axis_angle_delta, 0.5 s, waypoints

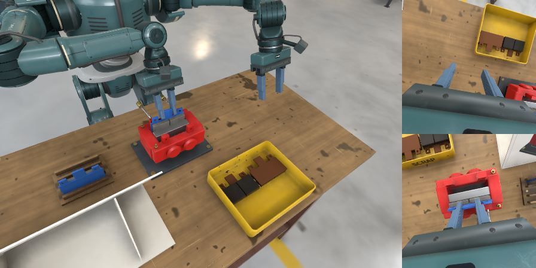R 451 -3 999, 36 -2 -93, 1 -100 2, 28. L 565 283 1044, 37 0 -93, 0 -100 -1, 60. Base. Camera 911 -232 1480, -53 41 -74, 55 83 7

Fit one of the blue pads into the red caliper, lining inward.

right position: 0.0 -0.2 -1.7; rotation: 0.99 0.07 -0.15 1.2; gripper: 1.8
left position: 0.0 0.0 0.0
base: 0.0 0.0 0.0
